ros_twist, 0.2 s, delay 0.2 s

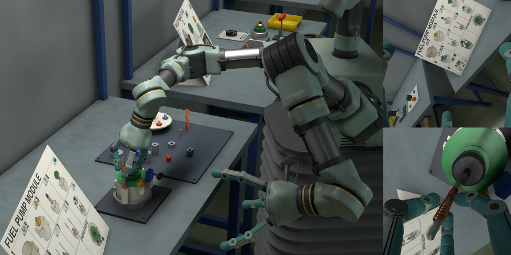R 611 -14 131, 31 3 -95, -81 53 -25, 23, tips 0 -20 146, 17 10 147, -17 10 146. L 387 481 331, 82 -43 -37, -56 -72 -41, 142, tips 0 82 147, 71 -41 147, -71 -41 147. Base. Camera 575 1544 1062, -9 -89 -46, -100 9 2

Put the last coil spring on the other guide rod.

right_twist: {linear: {x: -0.020, y: -0.050, z: 0.146}, angular: {x: 0.26, y: -0.20, z: -0.10}}
right_gripper: {position: 0.030}
right_thumb: {thumb_x: 0.000, thumb_y: -0.013, thumb_z: -0.001}
right_index: {index_x: 0.013, index_y: 0.010, index_z: -0.001}
right_middle: {middle_x: -0.010, middle_y: 0.005, middle_z: 0.000}
left_twist: {linear: {x: 0.000, y: 0.000, z: 0.000}, angular: {x: 0.00, y: 0.00, z: 0.00}}
left_gripper: {position: 0.142}
left_thumb: {thumb_x: 0.000, thumb_y: 0.000, thumb_z: 0.000}
left_index: {index_x: 0.000, index_y: 0.000, index_z: 0.000}
left_middle: {middle_x: 0.000, middle_y: 0.000, middle_z: 0.000}
cmd_vel: {linear: {x: 0.000, y: 0.000}, angular: {z: 0.00}}
